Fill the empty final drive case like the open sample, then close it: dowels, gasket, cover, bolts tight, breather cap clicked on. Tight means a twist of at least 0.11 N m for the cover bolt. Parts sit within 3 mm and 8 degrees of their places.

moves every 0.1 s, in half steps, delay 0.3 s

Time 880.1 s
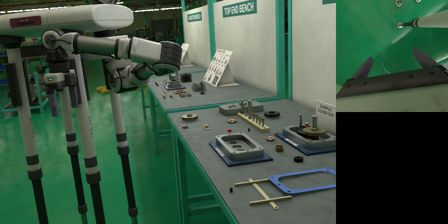C514 R409562530501600500525500597110e497526536

hold
hold
hold
hold
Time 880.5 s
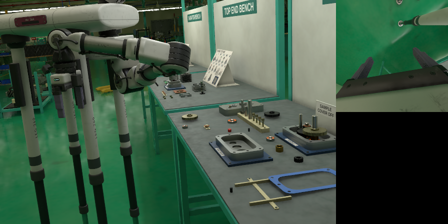C514 R415562526500600500525500597110e502526532

hold
B499500500
B492502500
B482505500
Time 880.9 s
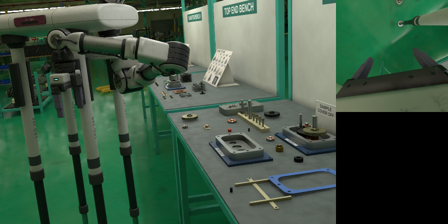C514 R414562527500600500525500597110e502526532

B477507500
B483506500
hold
hold
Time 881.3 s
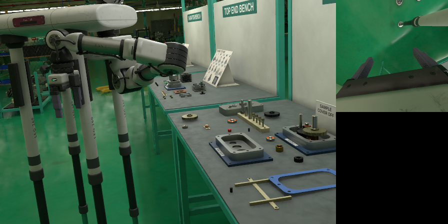C514 R412562528500600500525500597110e499526534

hold
hold
hold
hold
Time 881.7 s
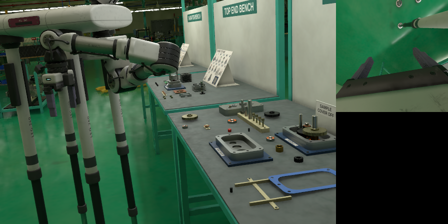C514 R408562531500600500525500597110e495526537

hold
hold
B501500500
B508497500
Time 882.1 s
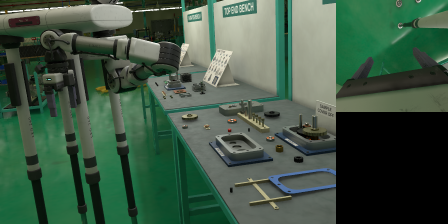C514 R408562531500600500525500597110e495526536

B517493500
B521491500
B514494500
hold
hold
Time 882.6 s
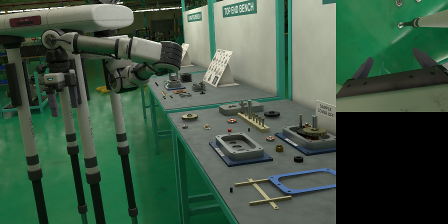C514 R411562528500600500525500597110e500526533

hold
hold
hold
hold
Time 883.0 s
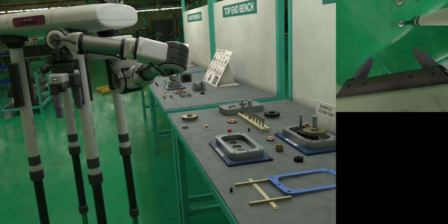C514 R413562527500600500525500597110e501526532

hold
hold
B498501500
B491504500
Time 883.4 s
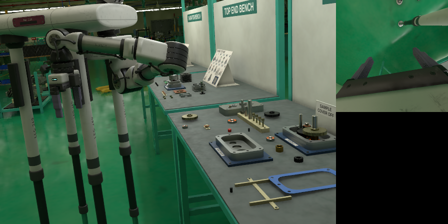C514 R413562527500600500525500597110e501526532

B482508500
B480509500
B487505500
hold
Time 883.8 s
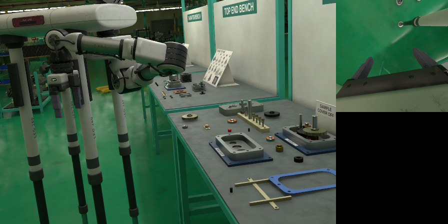C514 R412562528500600500525500597110e499526533

hold
hold
hold
hold
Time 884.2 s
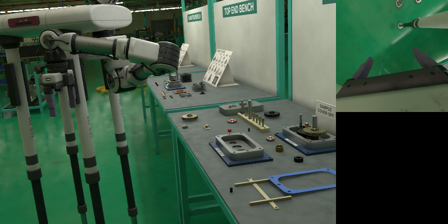C514 R407562531500600500525500597110e494526537

hold
hold
hold
B502499500
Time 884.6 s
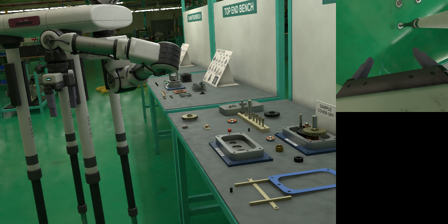C514 R408562531500600500525500597110e495526537

B510496500
B520493500
B521492500
B513495500
hold
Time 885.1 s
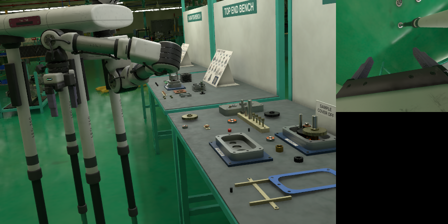C514 R409562530501600500525500597110e496526536

hold
hold
hold
hold
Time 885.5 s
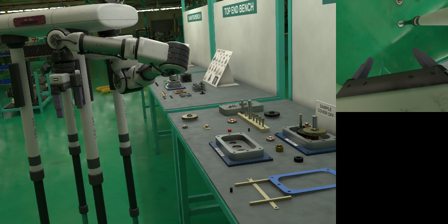C514 R414562527500600500525500597110e501526532

hold
hold
hold
B497501500
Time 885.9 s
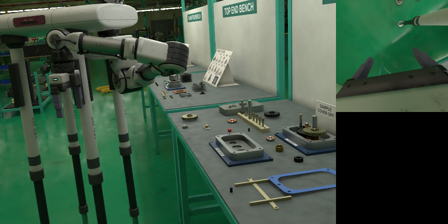C514 R414562527500600500525500597110e501526532

B489504500
B480508500
B480508500
B489504500
hold
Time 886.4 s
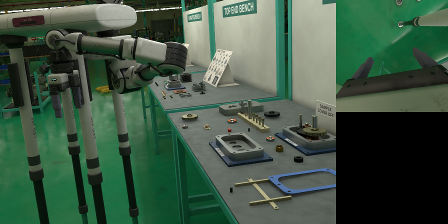C514 R410562529500600500525500597110e497526535

hold
hold
hold
hold
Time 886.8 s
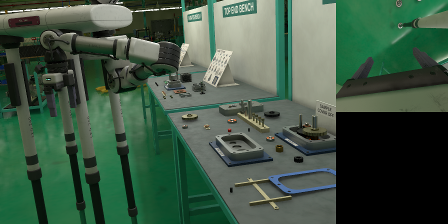C514 R408562531500600500525500597110e495526537

hold
hold
hold
B496502500
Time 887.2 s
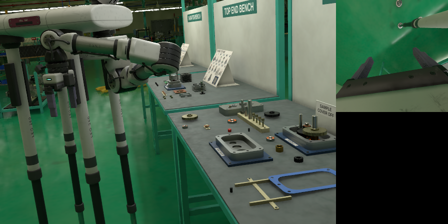C514 R408562531500600500525500597110e495526536

B487506500
B478509500
B478509500
hold
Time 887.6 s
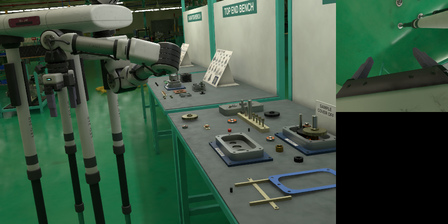C514 R407562531500600500525500597110e495526537

hold
hold
hold
hold
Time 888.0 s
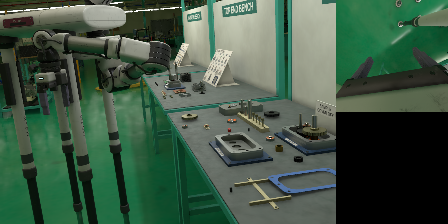C514 R400562537501600500525500597110e488526542

hold
hold
hold
hold
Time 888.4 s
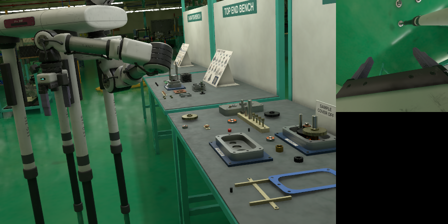C514 R401562536500600500525500597110e488526542

B501503500
B502510500
B503518500
B504521500
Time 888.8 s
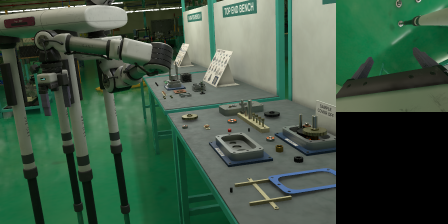C514 R401562536500600500525500597110e489526542

B504517500
hold
hold
hold
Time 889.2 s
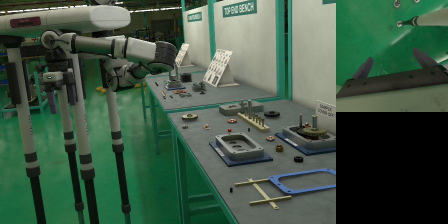C514 R405562543500600500525500597110e491526547

hold
hold
hold
hold
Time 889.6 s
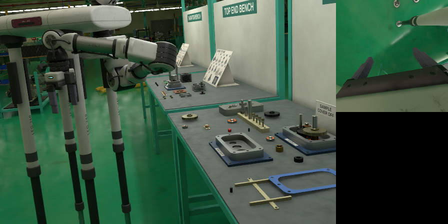C514 R405562543500600500525500597110e492526549

B500499500
B499494500
B497486500
B496480500
B496481500
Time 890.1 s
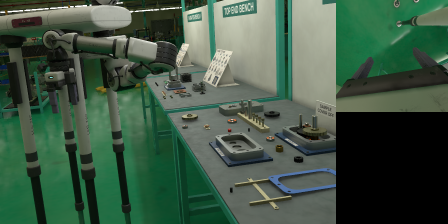C514 R405562543500600500525500597110e492526548

B498489500
hold
hold
hold
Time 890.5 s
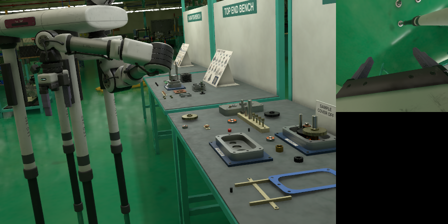C514 R401562536500600500525500597110e488526541

hold
hold
hold
B500502500
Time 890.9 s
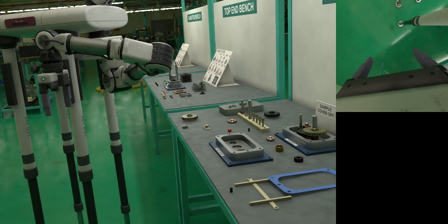C514 R401562536500600500525500597110e489526542

B501508500
B502516500
B503520500
B502518500
hold
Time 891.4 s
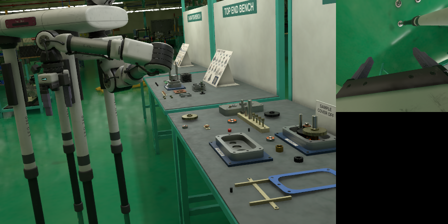C514 R403562539500600500525500597110e490526545

hold
hold
hold
hold
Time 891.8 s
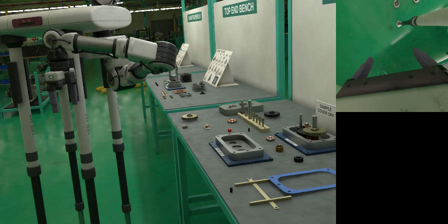C514 R404562544500600500525500597110e492526549

hold
hold
B500498500
B499491500
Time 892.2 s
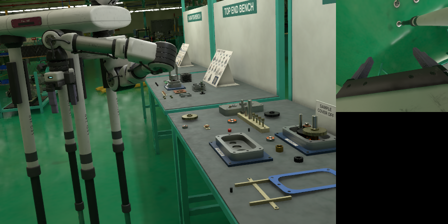C514 R404562544500600500525500597110e492526549

B497483500
B496480500
B497485500
B499494500
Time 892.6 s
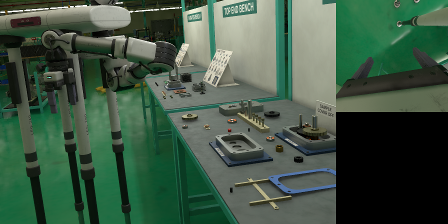C514 R403562541500600500525500597110e490526546

hold
hold
hold
hold
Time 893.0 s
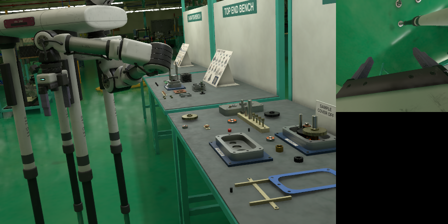C514 R401562536500600500525500597110e488526542

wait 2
B501504500
B502511500
B503518500
B503520500
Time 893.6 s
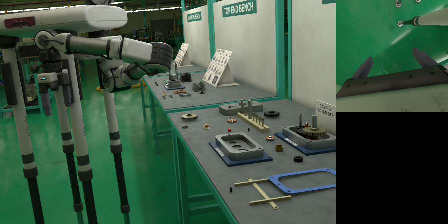C514 R401562537500600500525500597110e489526543

B503513500
hold
hold
hold
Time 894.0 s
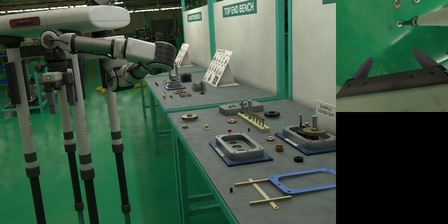C514 R404562544500600500525500597110e492526549

hold
hold
hold
hold
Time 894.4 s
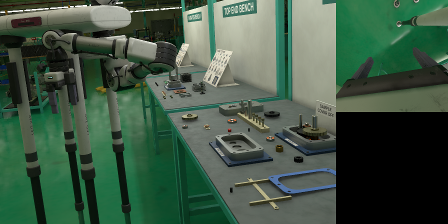C514 R404562544500600500525500597110e492526549

hold
hold
B499494500
B498485500
B497479500
